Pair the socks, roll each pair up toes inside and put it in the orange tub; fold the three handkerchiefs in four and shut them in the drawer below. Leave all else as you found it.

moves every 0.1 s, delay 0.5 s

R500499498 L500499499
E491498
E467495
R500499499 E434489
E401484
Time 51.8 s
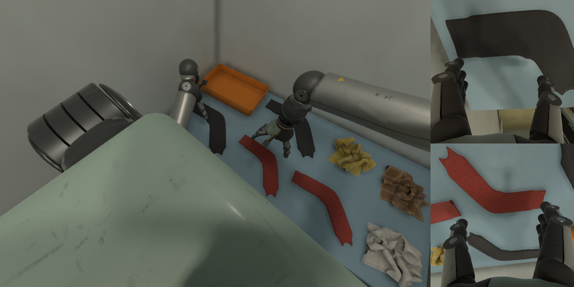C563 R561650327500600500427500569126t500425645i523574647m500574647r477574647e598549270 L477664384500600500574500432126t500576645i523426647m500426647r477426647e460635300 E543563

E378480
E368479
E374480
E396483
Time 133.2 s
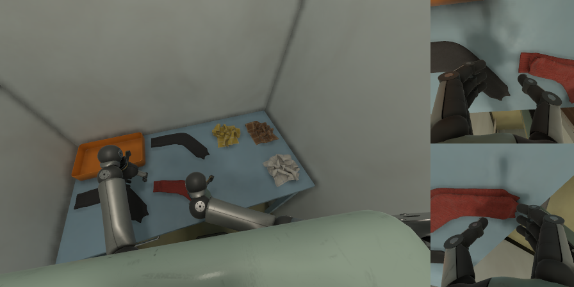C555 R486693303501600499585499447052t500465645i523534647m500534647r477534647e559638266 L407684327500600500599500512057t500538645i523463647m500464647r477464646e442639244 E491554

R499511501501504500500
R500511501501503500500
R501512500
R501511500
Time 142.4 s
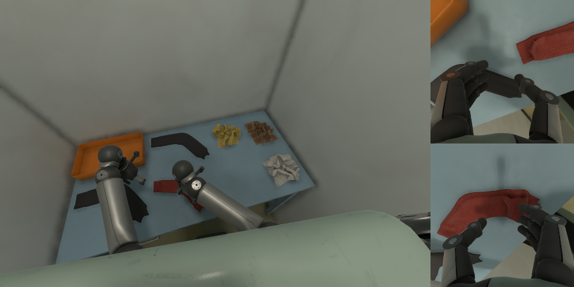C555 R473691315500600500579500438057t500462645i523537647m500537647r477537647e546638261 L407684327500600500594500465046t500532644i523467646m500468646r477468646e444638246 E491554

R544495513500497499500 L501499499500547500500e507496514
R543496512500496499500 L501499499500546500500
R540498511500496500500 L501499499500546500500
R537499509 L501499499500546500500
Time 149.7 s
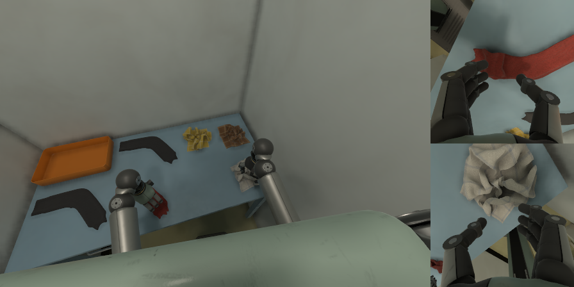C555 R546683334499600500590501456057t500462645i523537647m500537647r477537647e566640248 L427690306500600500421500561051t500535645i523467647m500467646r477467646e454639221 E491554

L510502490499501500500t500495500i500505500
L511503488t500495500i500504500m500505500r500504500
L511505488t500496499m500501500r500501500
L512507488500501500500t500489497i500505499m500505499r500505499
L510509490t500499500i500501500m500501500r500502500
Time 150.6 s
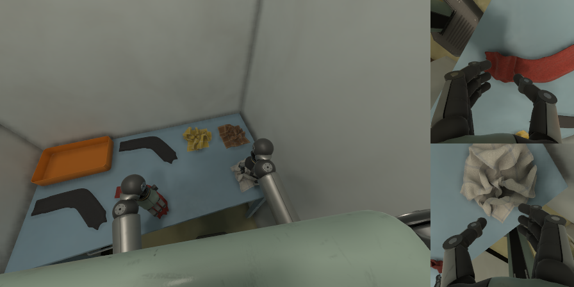C555 R546683334499600500590501456057t500462645i523537647m500537647r477537647e566640248 L433692301500600499422501562039t500529645i523473647m500472646r477471646e455638215 E491554

L502512497
L501510499
L501507499
L500503499
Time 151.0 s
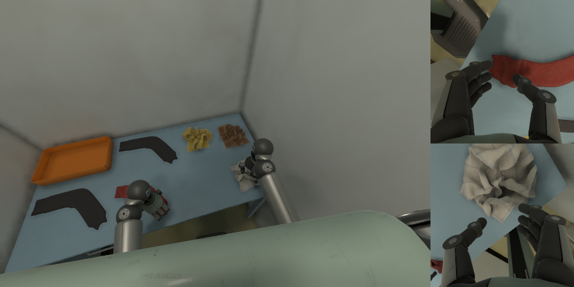C555 R546683334499600500590501456057t500462645i523537647m500537647r477537647e566640248 L436696298500600499422501563036t500527645i523474647m500473646r477473646e453638211 E491554

L500501499
hold
hold
hold
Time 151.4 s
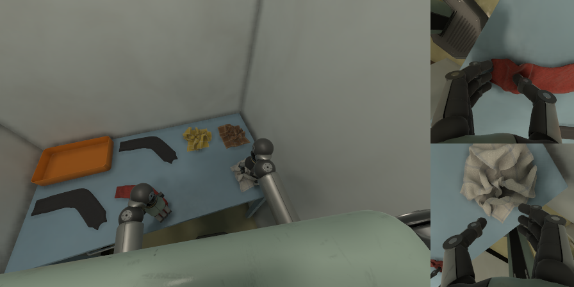C555 R546683334499600500590501456057t500462645i523537647m500537647r477537647e566640248 L437702297500600499422501563037t500528645i523474647m500473646r477473646e450638210 E491554

hold
hold
L500500499
L500501499
L500502499
hold
L500501499
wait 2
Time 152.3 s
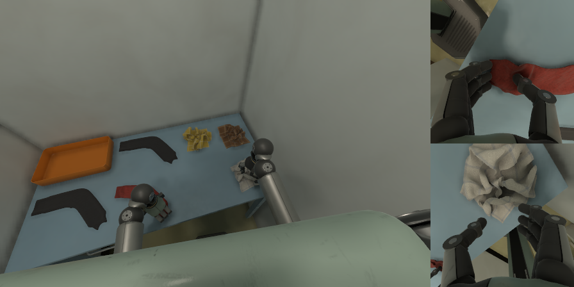C555 R546683334499600500590501456057t500462645i523537647m500537647r477537647e566640248 L437703297500600499422501563037t500528645i523474647m500473646r477473646e449638209 E491554

Lt500499500i500501500m500501500r500501500
L500501500t500497499
L499501500t500493498i500504499m500503499r500503499
L498501500t500488497i500506499m500506499r500505499
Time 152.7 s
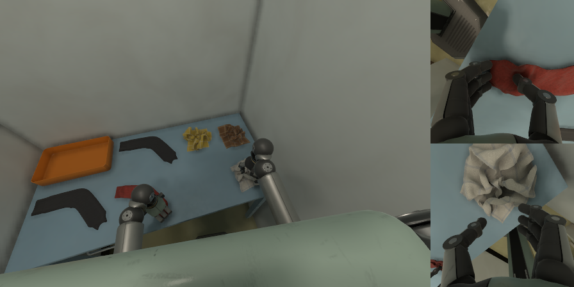C555 R546683334499600500590501456057t500462645i523537647m500537647r477537647e566640248 L437704297500600499422500563037t500528645i523474647m500473646r477473646e448638209 E491554

L498500501t500488497i500507499m500506499r500506499
L499500501t500490497i500506499m500506499r500505499
L499500500t500492498i500505499m500505499r500505499
L498500500t500494499i500505499m500505500r500505500
L498501501m500504500
L499501501t500496500i500504500m500504500r500504500
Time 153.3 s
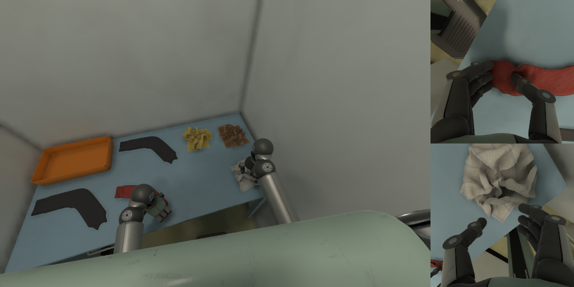C555 R546683334499600500590501456057t500462645i523537647m500537647r477537647e566640248 L437704297500600499422500563030t500523643i523477646m500476646r477476646e448638210 E491554

L499501500t500496500i500504500m500504500r500504500
L499501500
L498501500t500496499i500504499m500504499r500504499
L498501500t500496499m500504499
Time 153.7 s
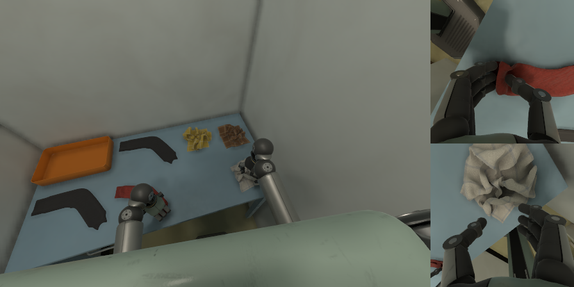C555 R546683334499600500590501456057t500462645i523537647m500537647r477537647e566640248 L436704298500600499422501563013t500513641i523483645m500482645r477481645e449638210 E491554

L498501501i500503499m500504499r500503499
Lt500497499i500502500
L498501500i500502500m500504499r500502500
L498501501t500497499r500502500
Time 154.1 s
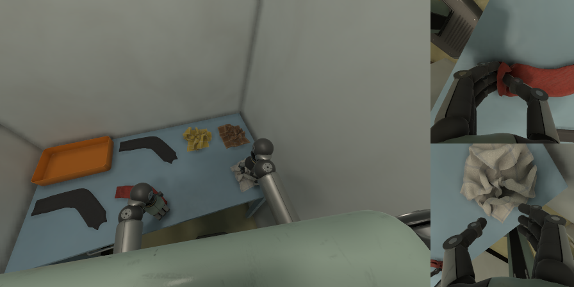C555 R546683334499600500590501456057t500462645i523537647m500537647r477537647e566640248 L435704299500600499422501563006t500509641i523487645m500486645r477486645e448638211 E491554

L498501501m500505499
L498501501i500502500r500502500
L498501501
L498500500
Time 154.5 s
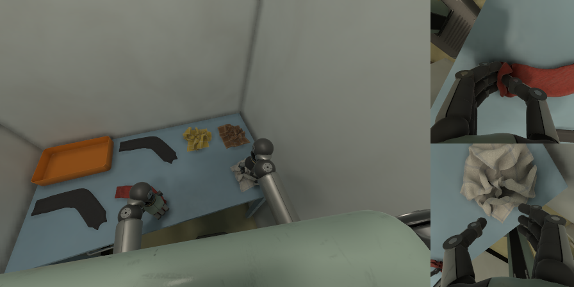C555 R546683334499600500590501456057t500462645i523537647m500537647r477537647e566640248 L435705299500600499423501563003t500507641i523490644m500486645r477488644e448638212 E491554

Lt500496499
L499501499m500506499
Lr500502500
Li500502500
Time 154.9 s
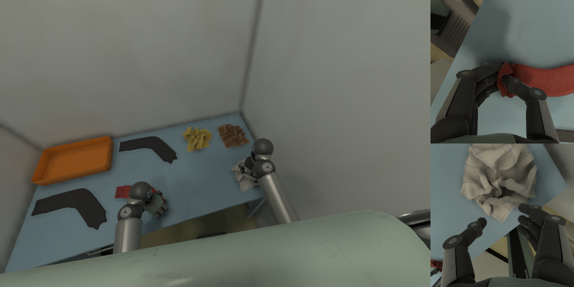C555 R546683334499600500590501456057t500462645i523537647m500537647r477537647e566640248 L434705300500600499423501563003t500507641i523491644m500486645r477489644e449638213 E491554

Lt500496499
Lt500495499
Lm500507498r500502499
Lt500495498i500502499
Lt500495498m500508498r500503499
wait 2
L500500499
hold
Lt500494498
Li500502500e496500497
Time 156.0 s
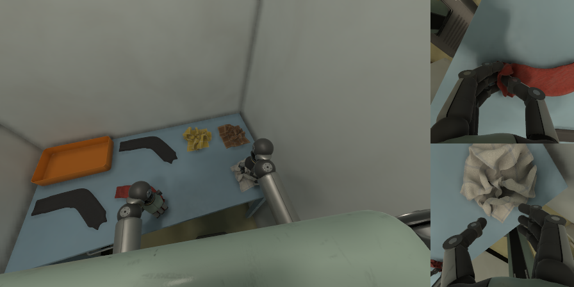C555 R546683334499600500590501456057t500462645i523537647m500537647r477537647e566640248 L434704300500600499422501563002t500506642i523494644m500486646r477492644e449638213 E491554

hold
L500500499m500509498e496499497
L499499499500500499500e499499499
L499497499499500499500t500494497i500502499r500502500e503500502
L499494500498500499500t500493497m500509497r500503500e506501506
L498490501498500498500e509501509
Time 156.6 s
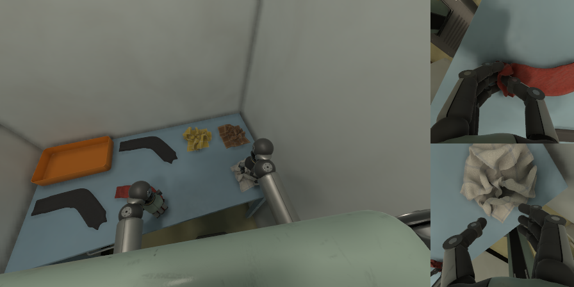C555 R546683334499600500590501456057t500462645i523537647m500537647r477537647e566640248 L434704300500600499422501563002t500506642i523494645m500486646r477492644e448638213 E491554

L497488502498500497500m500509497e512501512
L497488502497500496500i500502500e512501515
L495490503496500496500m500510497
L493492505496500495500
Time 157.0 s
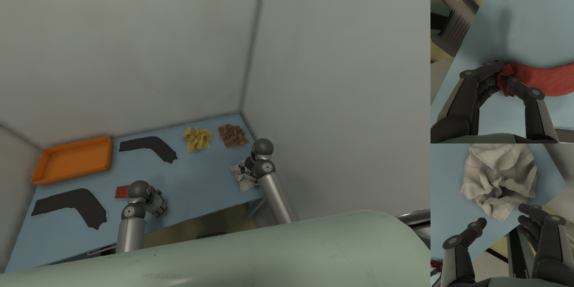C555 R546683334499600500590501456057t500462645i523537647m500537647r477537647e566640248 L434704300501600498422502563002t500506642i523495645m500487647r477492644e449638212 E491554

L491495506496500495500r500502499
L491497507496500495500
L491499507496500495500t500492496
L491502506496500496500
